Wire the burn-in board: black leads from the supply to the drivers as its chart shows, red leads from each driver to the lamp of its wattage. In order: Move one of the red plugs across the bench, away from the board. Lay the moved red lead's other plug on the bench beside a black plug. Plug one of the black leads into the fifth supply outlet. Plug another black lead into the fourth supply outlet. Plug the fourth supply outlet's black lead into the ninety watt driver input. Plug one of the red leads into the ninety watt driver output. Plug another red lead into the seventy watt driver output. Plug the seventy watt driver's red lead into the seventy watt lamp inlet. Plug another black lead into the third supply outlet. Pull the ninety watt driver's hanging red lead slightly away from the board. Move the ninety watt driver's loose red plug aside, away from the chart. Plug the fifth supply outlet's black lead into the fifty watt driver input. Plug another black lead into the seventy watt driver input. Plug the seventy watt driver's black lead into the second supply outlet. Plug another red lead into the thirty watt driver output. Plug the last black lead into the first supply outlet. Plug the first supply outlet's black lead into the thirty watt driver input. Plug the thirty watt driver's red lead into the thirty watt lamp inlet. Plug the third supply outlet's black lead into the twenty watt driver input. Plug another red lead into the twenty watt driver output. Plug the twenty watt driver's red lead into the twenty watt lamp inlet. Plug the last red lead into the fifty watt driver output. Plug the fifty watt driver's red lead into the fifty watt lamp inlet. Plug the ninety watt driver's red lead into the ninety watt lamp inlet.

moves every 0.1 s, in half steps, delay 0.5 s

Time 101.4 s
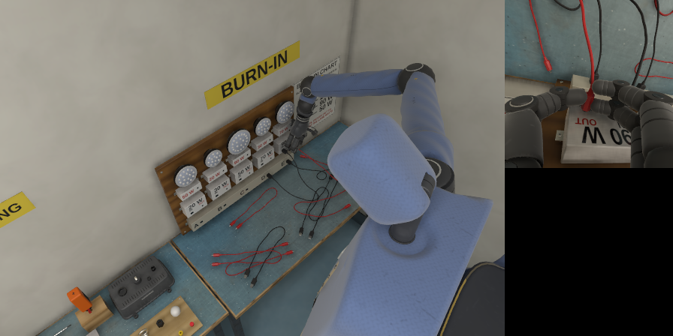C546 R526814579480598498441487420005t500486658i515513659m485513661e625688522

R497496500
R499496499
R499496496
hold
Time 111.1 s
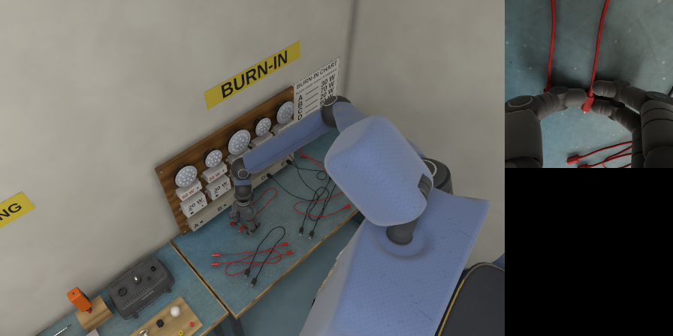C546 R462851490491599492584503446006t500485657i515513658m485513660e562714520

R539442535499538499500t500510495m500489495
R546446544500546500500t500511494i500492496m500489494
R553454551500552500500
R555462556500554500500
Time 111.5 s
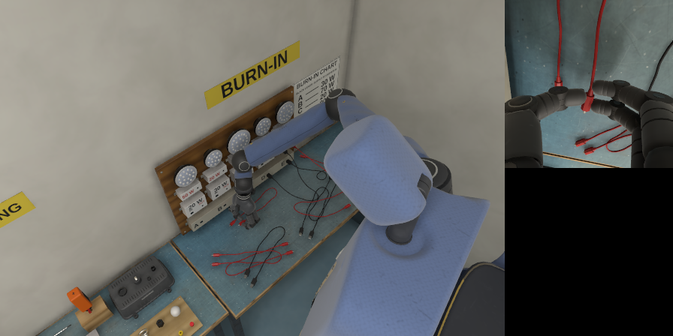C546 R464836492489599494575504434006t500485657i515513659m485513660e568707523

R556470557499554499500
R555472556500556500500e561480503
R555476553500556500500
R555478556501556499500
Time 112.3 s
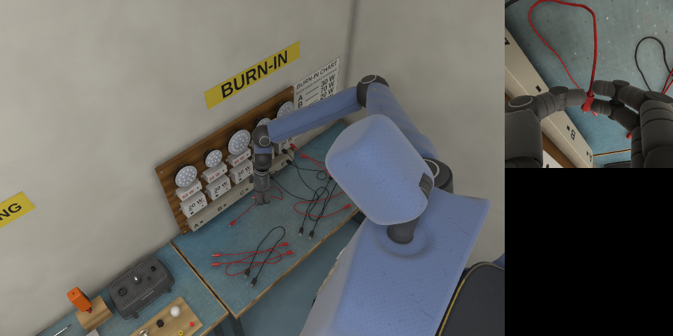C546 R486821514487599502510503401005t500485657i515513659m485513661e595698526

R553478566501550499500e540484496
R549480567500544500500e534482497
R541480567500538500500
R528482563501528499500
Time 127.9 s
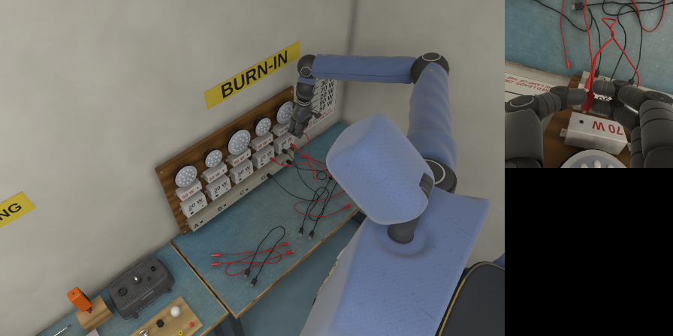C546 R532783574493599509439503421005t500486658i515513660m485513661e634678520

R487494510
R489496509
R492498506
R493498504
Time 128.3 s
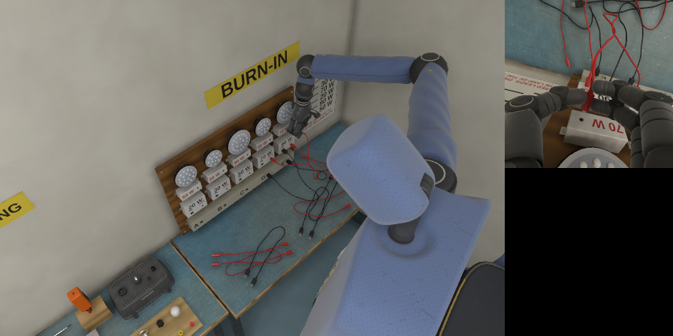C546 R532783574493599510439504421005t500486658i515513660m485513661e633678520

R496498504
R496496501
R496496501
R496496501
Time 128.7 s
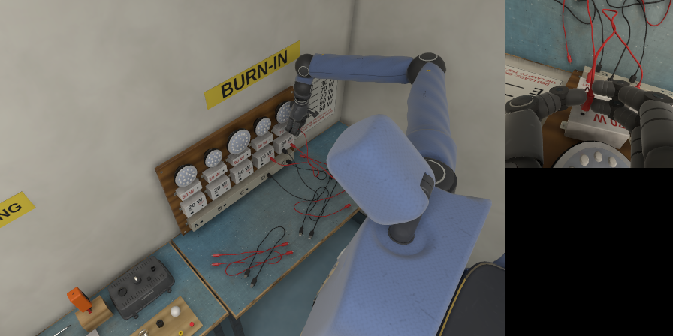C546 R529783576492599511441504420005t500486658i515513660m485513661e631678521

Rt500509495i500493497
Rt500510494i500492496m500489494
Rt500512493m500488493
Ri500491495m500487493
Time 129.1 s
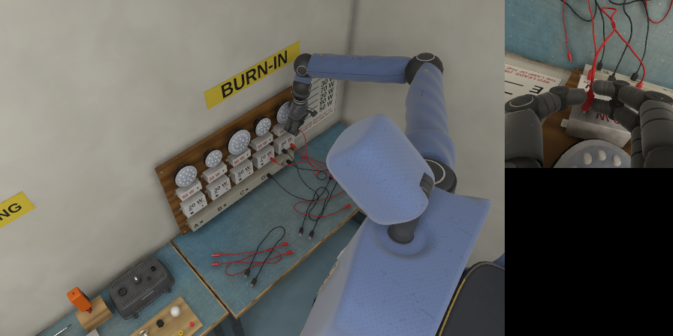C546 R528783578492599511440504420005t500486658i515513660m485513661e630678521

Rt500513492i500490495
R493494502503500503500t500514491m500486492
R490494504506500506500
R489494506506500506500
R489494509506500506500
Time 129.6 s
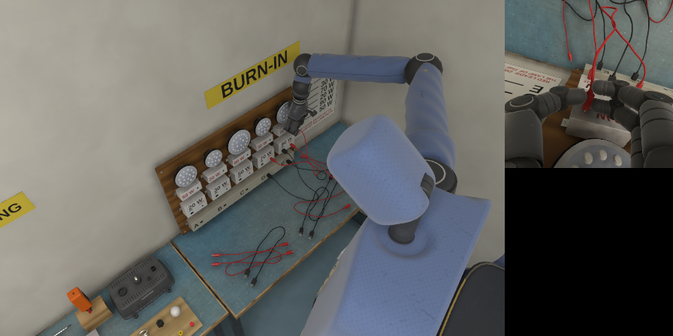C546 R528783578493599511441505420005t500486659i515513660m485513661e630678522

R486494512
R486494512
R487494507
R489494506
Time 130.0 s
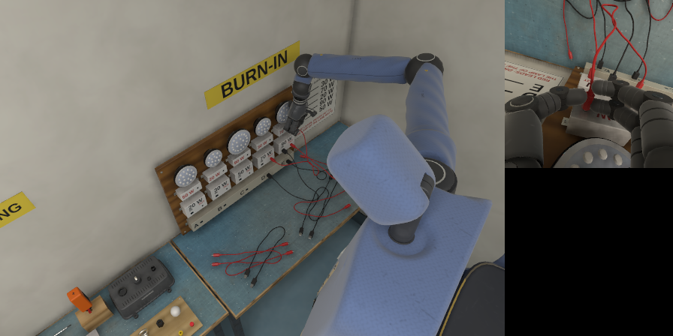C546 R528783579491599513440505420005t500486659i515513659m485513661e631678521

R493494502
R497494497
R499494496
R500494494
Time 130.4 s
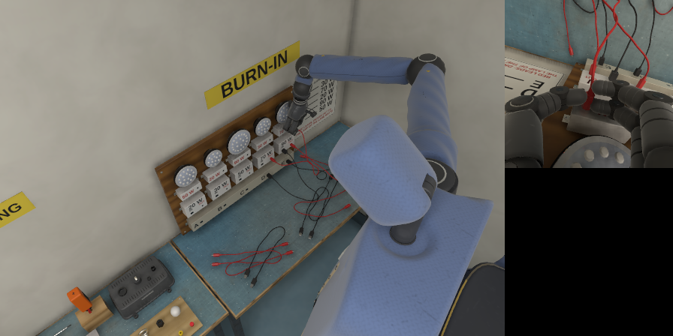C546 R527783580489598515440505420005t500486659i515513659m485513661e631679521

hold
R499494496
hold
hold
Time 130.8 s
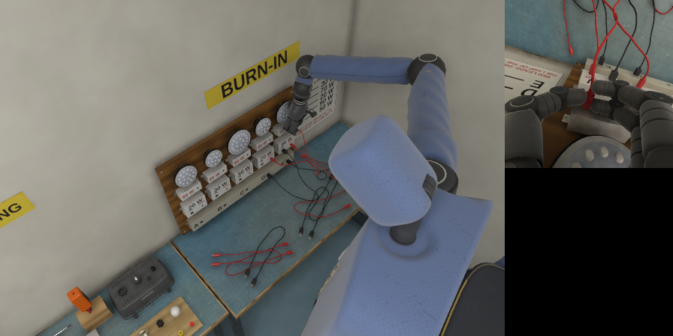C546 R527783579489598515440506420005t500486659i515513659m485513661e632679521

R499494496500500500500t500512492i500491496m500488493
Rt500504496i500499498m500497496
Rt500494499i500507500m500506498
Rt500490500i500510501m500510499
Rt500490501i500510502m500511501
Rt500494501i500506501m500507501
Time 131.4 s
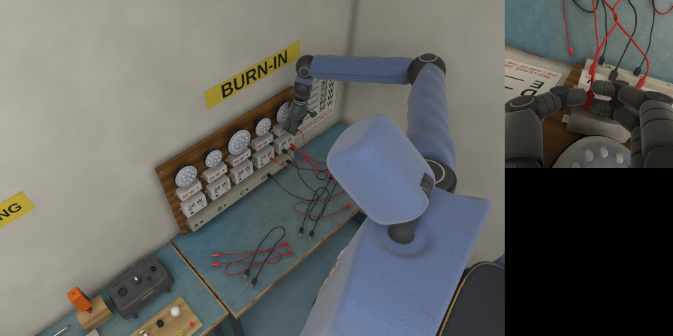C546 R527783579489598515440505420005t500486659i515513659m485513661e632679521

Rt500498500i500502500m500502500
hold
R503494494
R508490489t500501500
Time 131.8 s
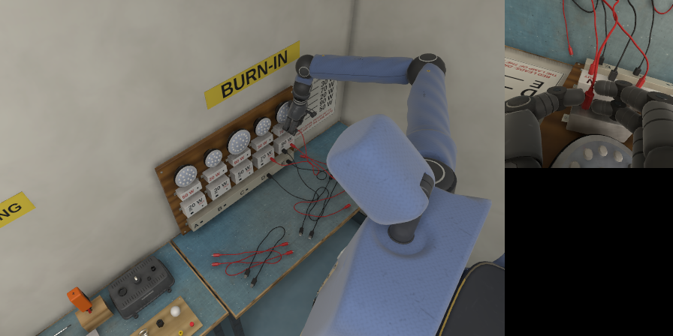C546 R527783579489598515440505420018t500479658i515520659m485519660e632678521

R517482477
R528472466
R532466453500496500500
R533470440500492500500
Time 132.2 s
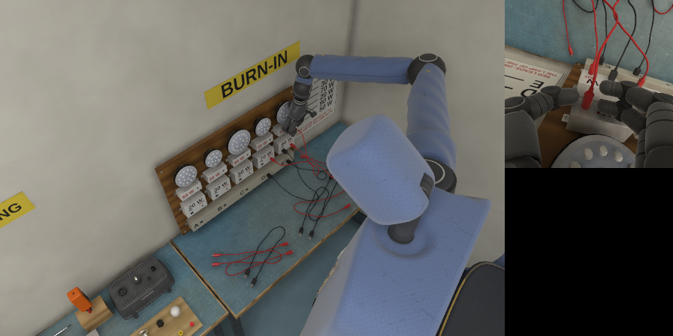C546 R527783579489598515440505420026t500475658i515523660m485523660e632678521

R524480423500482500500
R514490405499470499500
R502498394499460499500
R495506387497454500500
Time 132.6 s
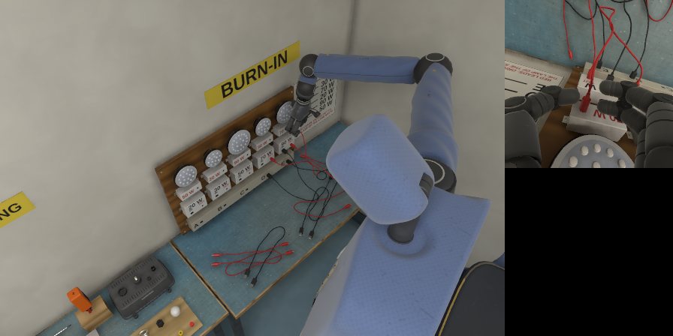C546 R533778571488598515442506419025t500476658i515523660m485523660e639677518

R494512388499450501500
R493516395499446501500
R493522398497444500500
R491528403497442500500
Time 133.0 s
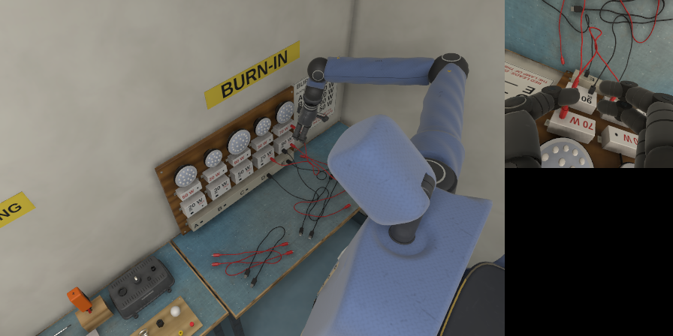C546 R535776555486598514458507410025t500476658i515523660m485523660e648676514

R490532407499442501500e500500500
R491536408499442501500
R490538412499444501500
R493546412497442500500
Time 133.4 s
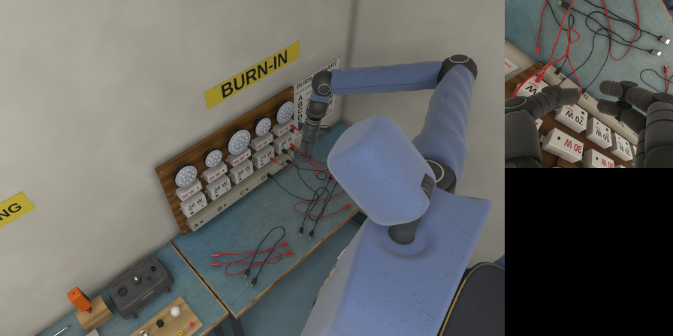C546 R533780533482598508494507400025t500476658i515523660m485523660e653676512

R493548418497442500500
R492552420499442501500
R490556421500444500500
R492564425500444500500
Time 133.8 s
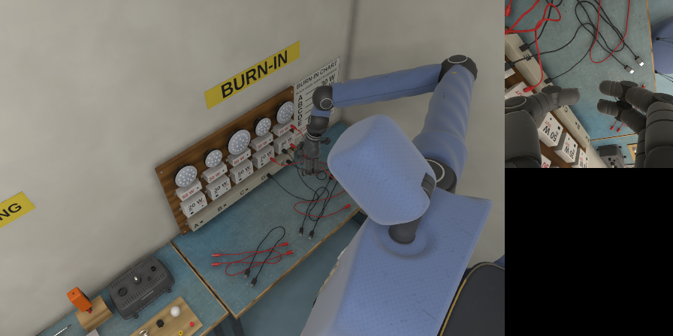C546 R531789512481598499539507408025t500476658i515523660m485523660e652677512

R492574434499444501500e456524516
R493582441499446501500e452532515
R494590455500448500500e449540515
R497598469500452500500e449544512
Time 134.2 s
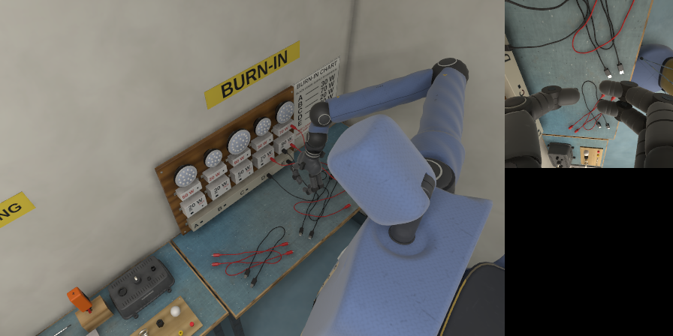C546 R529800498483598492569506428025t500476658i515523660m485523660e646681515

R497596486499458501500e452540509
R498588493499466501500
R500576497500474500500
R501562499501482501500
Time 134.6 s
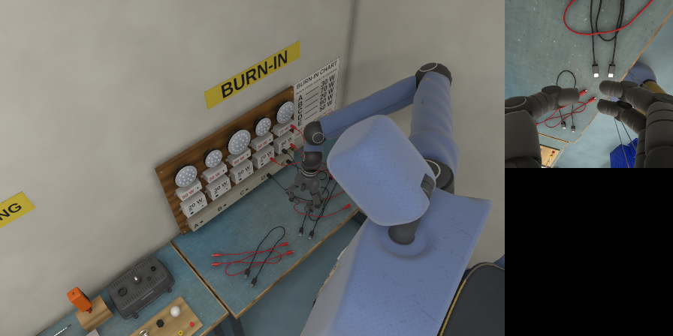C546 R528817486487598485592506461025t500476658i515523660m485523660e635688519

R500546497501488501500
R500528497
R499514499
hold
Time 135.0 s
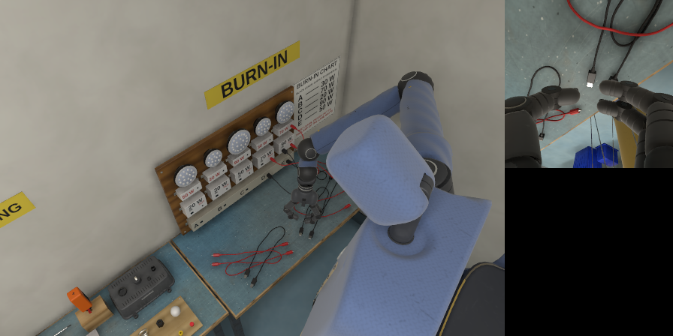C546 R527838484492598481599505487025t500476658i515523660m485523660e625697521

R500498497
hold
hold
R500514494
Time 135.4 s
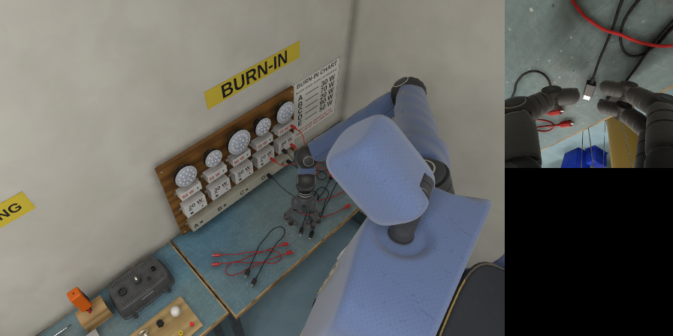C546 R527844485492598481599506491025t500476658i515523660m485523660e622700521

R500530492
R501534493
R501528499
R501522499500500500500
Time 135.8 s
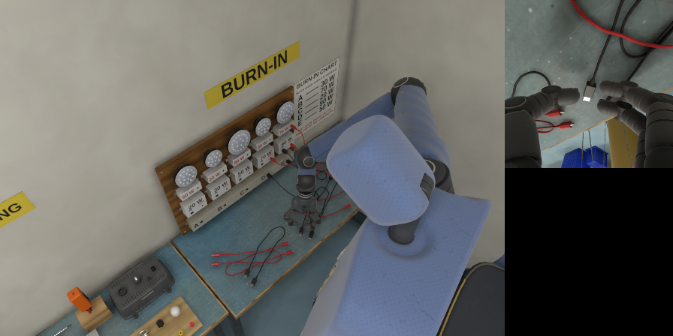C546 R527844484492598481599506491025t500476658i515523660m485523660e622700521

R501522499
R500522497m500502503e494506500
Rm500503505
Rm500503506
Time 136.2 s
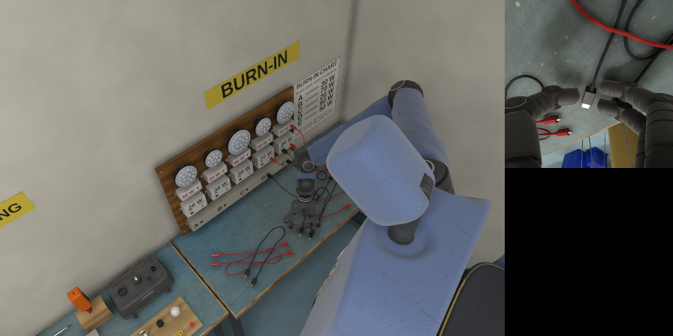C546 R527850484493598481599505491024t500476658i515523660m485521658e620704521

Rm500503507
Rm500503507
R501510496m500504508
R501496493m500504508
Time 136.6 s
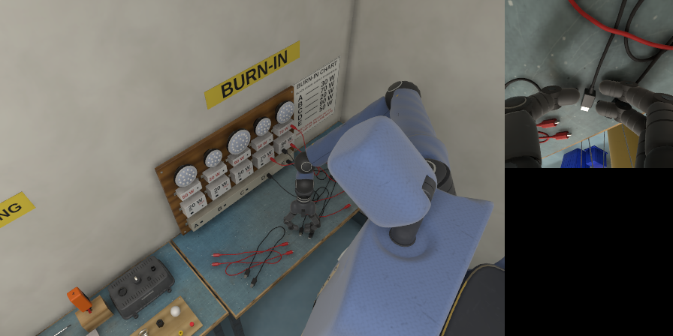C546 R527851484495598480600503491024t500476659i515523660m485521656e617704521

R500490486
R498494476m500504504
R497500475
R497510480m500501500
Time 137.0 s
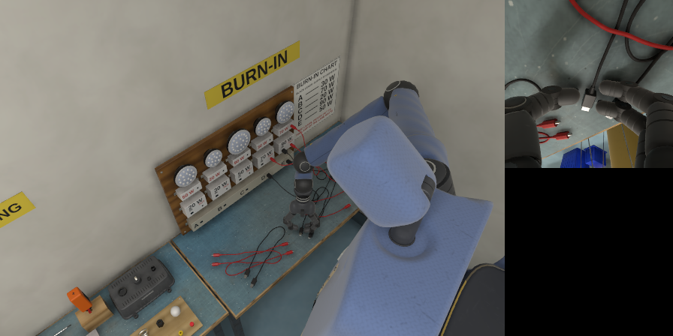C546 R527850484496598480600503491024t500476659i515523660m485521660e616704521

R500514494m500501499
R506512506
R509510514m500502500
R507510521
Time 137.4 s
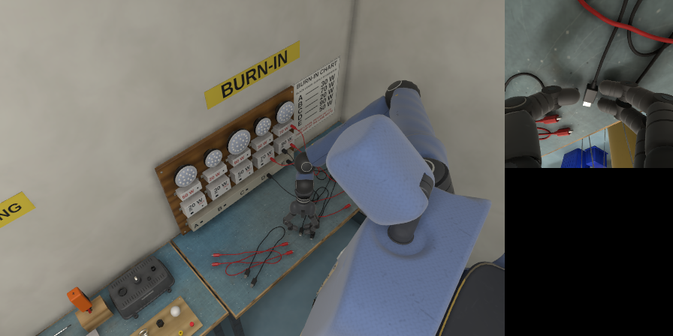C546 R526850481493598480599505491025t500476659i515523660m485523664e618704521

R507512518m500503501
R504518507m500503501
R503520500
hold
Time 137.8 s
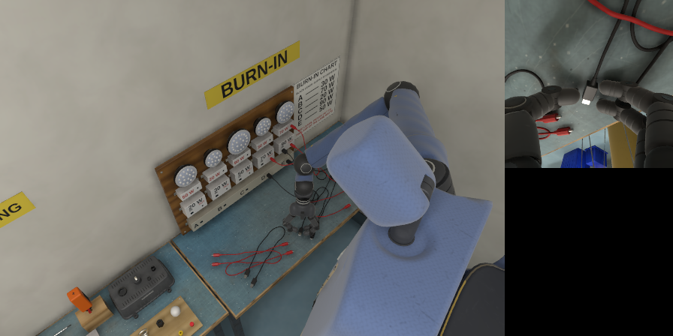C546 R527850481494598480599504490024t500476658i515523660m485522661e617704521

hold
Rm500503504
hold
Rm500502504
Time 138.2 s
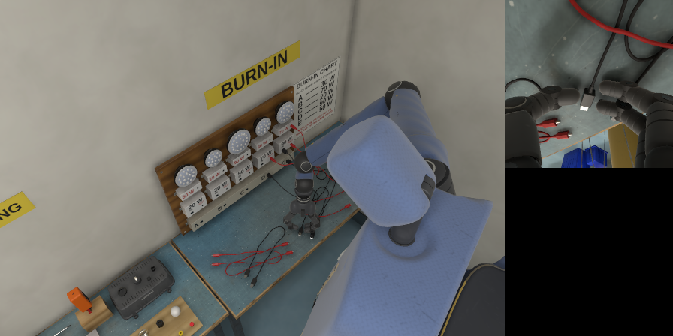C546 R527851484495598480599503490024t500476659i515523660m485522659e617704521

R504510499
R503502500m500502504
R501486499m500502504
R503466497
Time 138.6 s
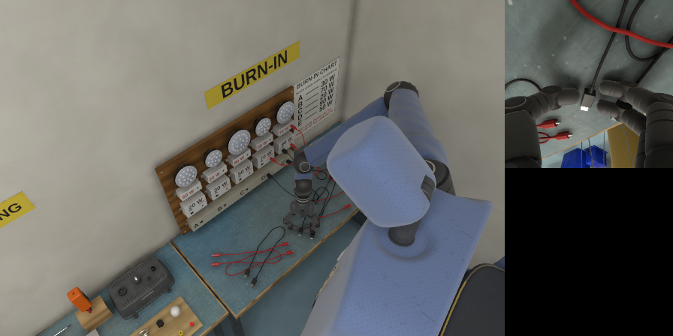C546 R527851484496598479599502490024t500476659i515523660m485523659e616704521

R501452496m500500501
R500448494501502504500m500499497
R499460496
R499474499500502500500
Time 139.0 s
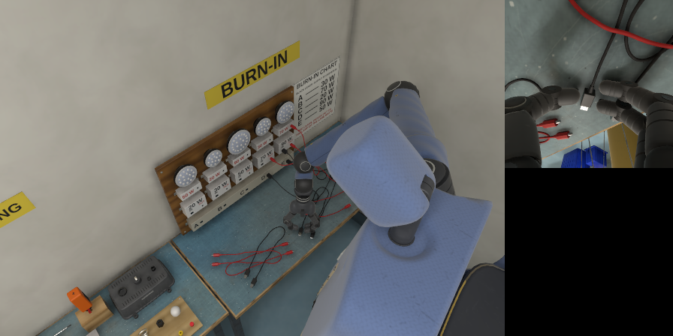C546 R527849484494598480599504490025t500476659i515523660m485524663e618704521

R499496501m500500499
R499512501500502500500e493500502
R500518500
R500514500
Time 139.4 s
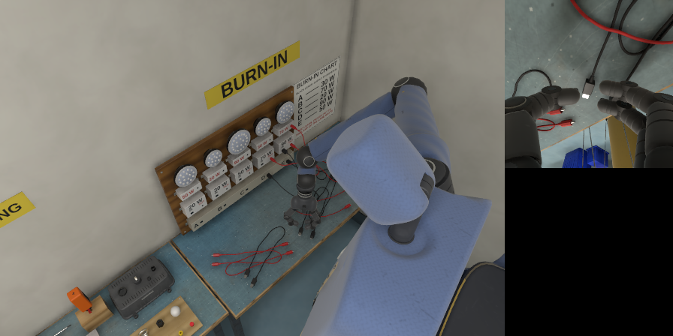C546 R527841484492598481599506490025t500476658i515523660m485523661e623699521

hold
R500500494
hold
hold
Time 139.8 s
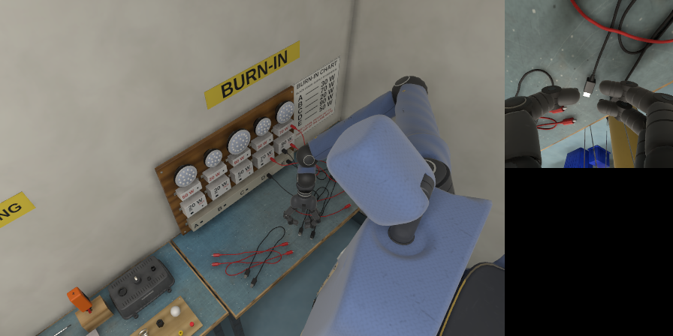C546 R527843485492598481599506488025t500476658i515523660m485523660e622699521

R494518500
R492536503499502499500
R494538500
R499524499
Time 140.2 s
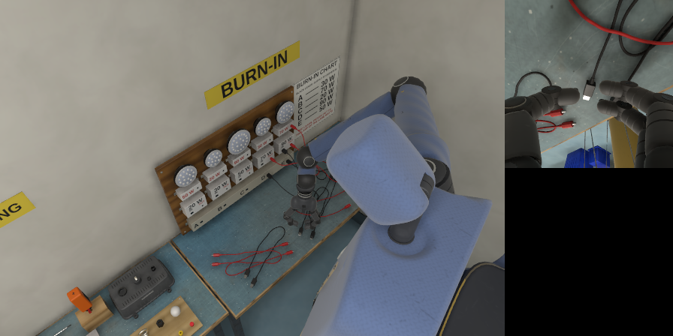C546 R527844484492598481599506488025t500476658i515523660m485523660e622700521

R500510497
R496502499
R489500500
R482498505
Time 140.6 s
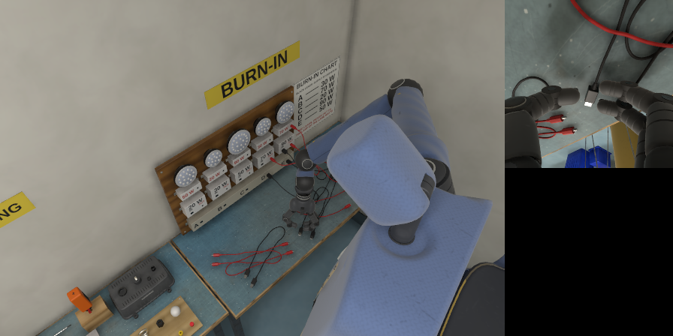C546 R526849485492598480599505488025t500476658i515523660m485523660e619703521

R477498506i500500501
R480498506
R493498499
R507500493
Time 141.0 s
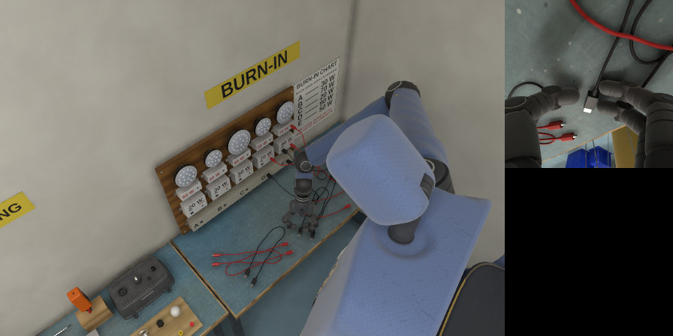C546 R525851485493598480599505488024t500476658i515523659m485523660e617704521

R511502491
R507504493i500501502
R503510494
R503514494i500504503
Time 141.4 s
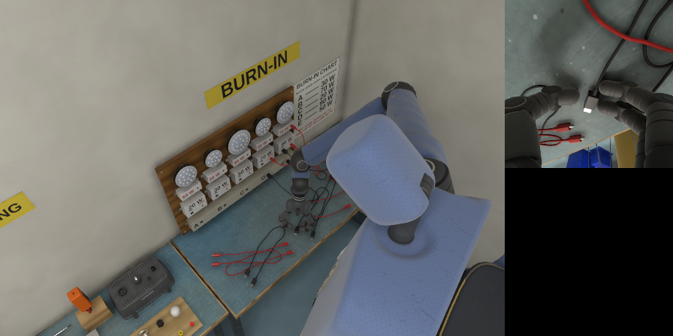C546 R521851486492598480599505487024t500476659i515523659m485523660e615705522

Ri500505504
Ri500506506
R499510496i500507507
Rt500499500i500508508
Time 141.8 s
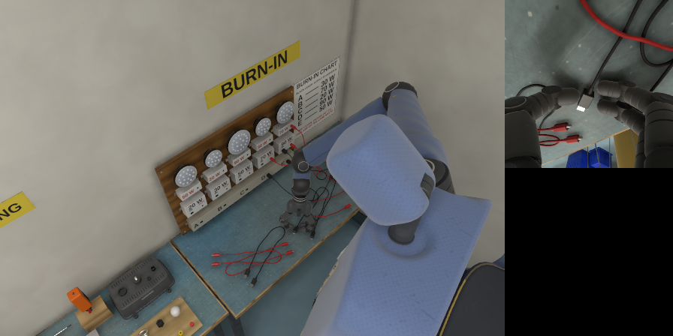C546 R523852485493598481599505488023t500476659i515519657m485523660e615705521

Rt500504500i500502506m500496500
Rt500505500i500500504
Rt500505500i500499504m500495500
Rt500504500i500499504m500495500
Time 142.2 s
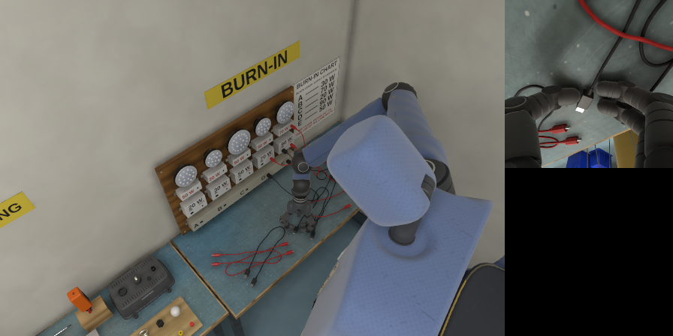C546 R523852485493598481599505488022t500476658i515519656m485523660e615705521

Rt500503500m500495500
Rt500503500m500495500
R499510496t500499500i500503504m500499500
Rt500501499i500501503m500498499
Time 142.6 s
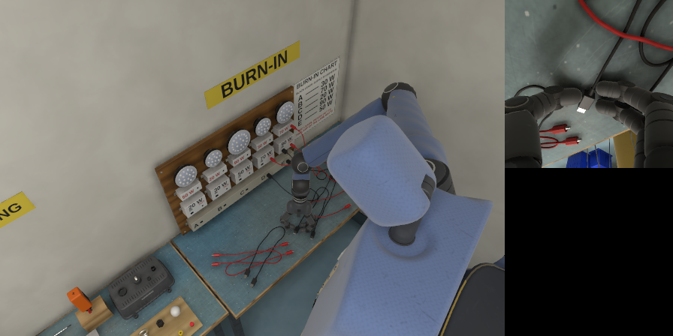C546 R523852485493598482599504487016t500480658i515518656m485519660e615705521

Rt500503498i500500502m500497498
Rt500504498i500499503m500496498
hold
hold
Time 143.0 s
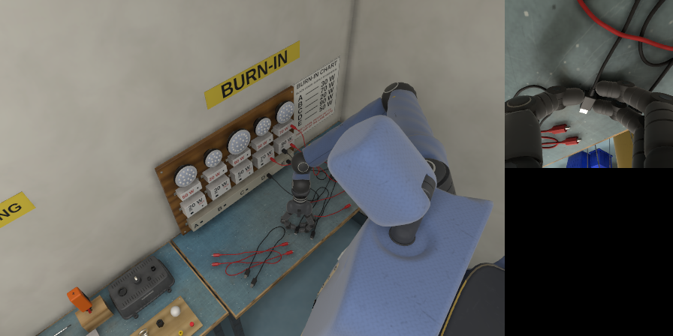C546 R523852485493598482599504487013t500482658i515518656m485516660e615705521

hold
hold
hold
hold
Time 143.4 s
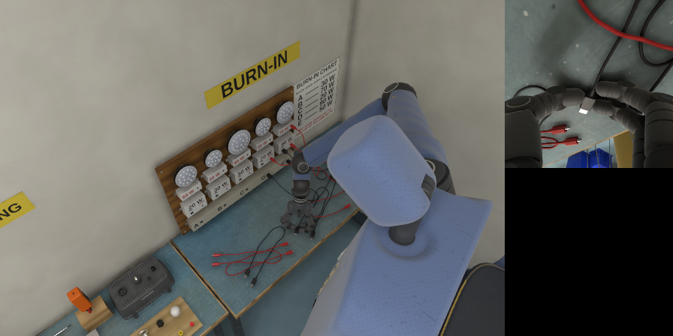C546 R523852485493598482599505487012t500483658i515518655m485516660e615705521

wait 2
R497506497t500507497i500497502m500494497
R497502497t500511494i500493500m500490495
R496498496t500512493i500492500m500489495
R493490496t500512493m500488494
R489472497500502503500t500513493i500493499
R483452500500510503500t500512494i500494499m500488495
R477444506500524500500t500509495i500496499m500490496e510476504
R473450510500536500500t500509495e507476504
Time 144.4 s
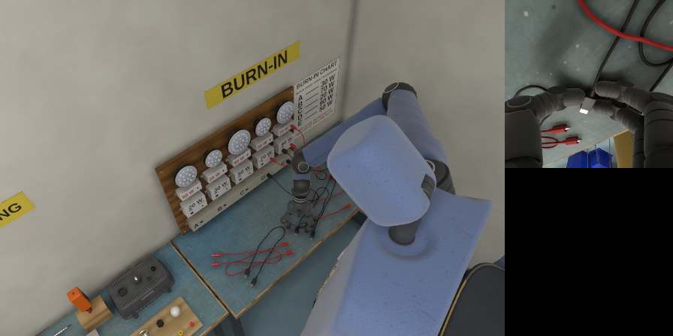C546 R523852485493598481599505487010t500483658i515516656m485516660e615705521

R465458519500548500500t500511494i500495498m500489495e507488501
R461466523500556500500t500512493i500494498m500488494e506494500
R461474526500560500500t500513492i500493497m500486493
R462480528501558501500t500514492i500492497
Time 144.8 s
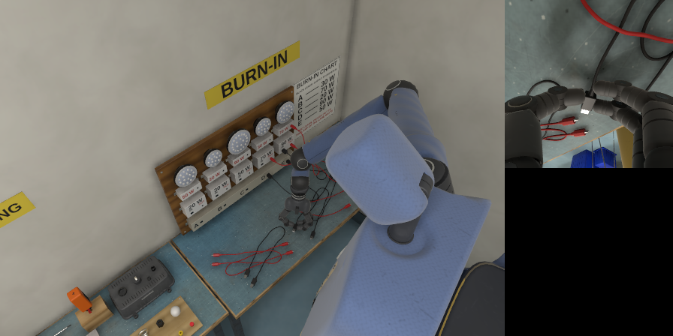C546 R519844486490598482598506479009t500484658i515515658m485516660e617702522

R462486528501558501500
R462488528501560501500
R464490526501562501500
R465492525503560500500e480508503
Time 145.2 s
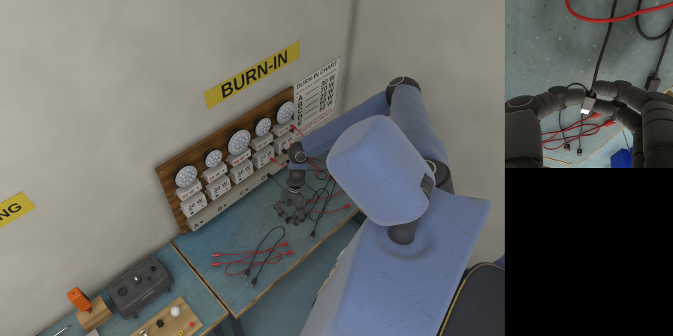C546 R512837492484598487583506444009t500484658i515515658m485516660e617700522

R465494525501560499500e473508505
R464496526500560500500e469510503
R462496528501562501500
R462496528503560500500
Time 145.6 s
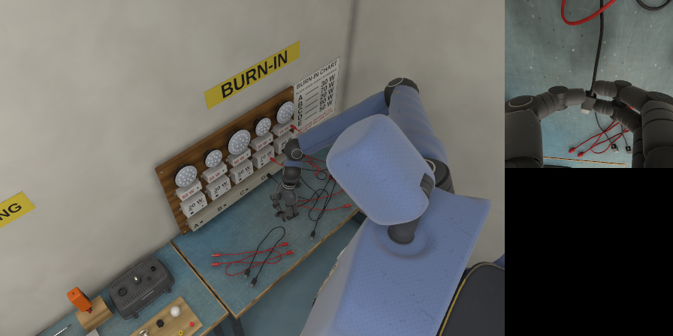C546 R503835499480598496547506412009t500484659i515515658m485516661e616702522

R461496529503560500500
R458496532503560500500
R455498532501558499500
R455498535501554499500
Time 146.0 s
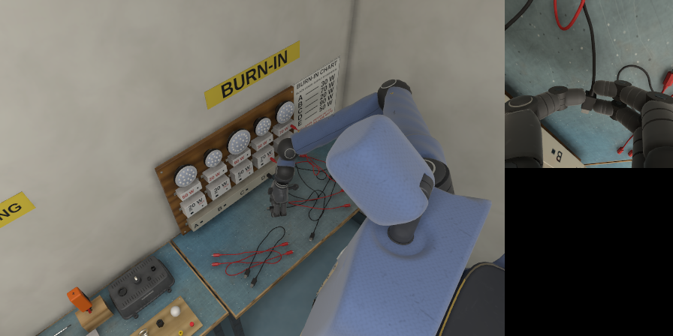C546 R496835504480598503510506401009t500484659i515515658m485516661e609704523

R454500536503548500500e442514500
R458502537503540500500e445510500
R462502536503526500500
R468504533500512500500
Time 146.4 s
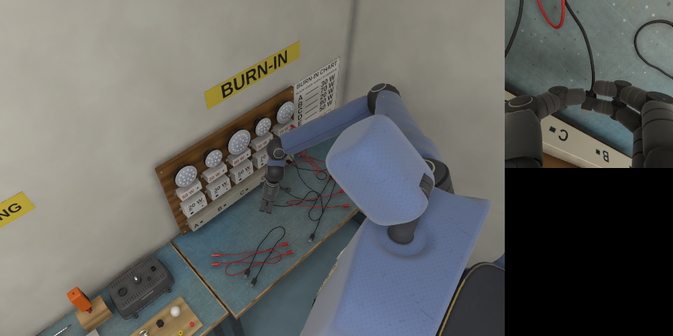C546 R488835512484598512468506406009t500484659i515515658m485516661e599708523

R476502524500504500500t500511494i500494498m500488495
R485500513t500510494i500495498
R493498504
hold
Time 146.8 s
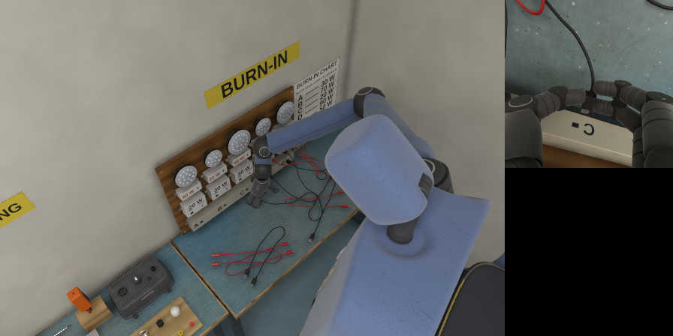C546 R479836520488598516442507419009t500484659i515515658m485516661e588710523

hold
hold
hold
hold
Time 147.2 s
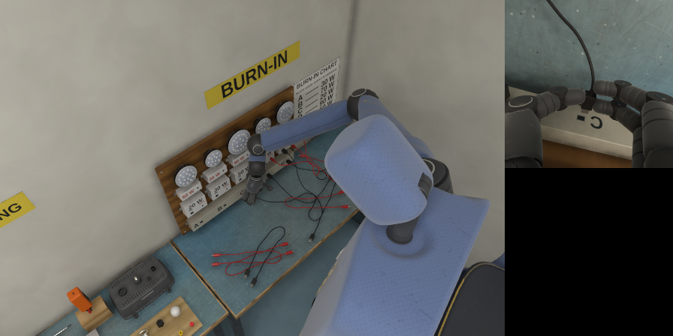C546 R475837524489598516441506420009t500484659i515515658m485516661e585711523

hold
R503496497
hold
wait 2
R493498504497500500500
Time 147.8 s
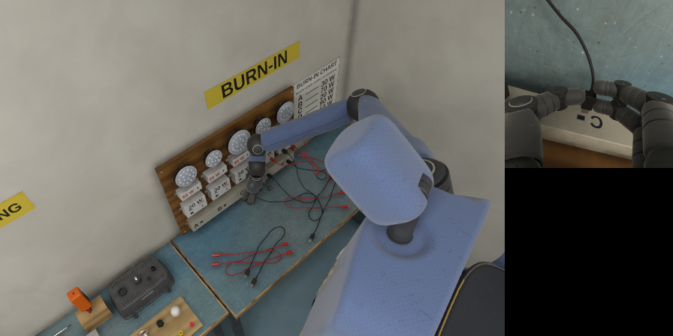C546 R475837524488598516441507420009t500484659i515515658m485516661e585711523

R487498510492502500500
R487496513
R490496510497500500500
R490498507
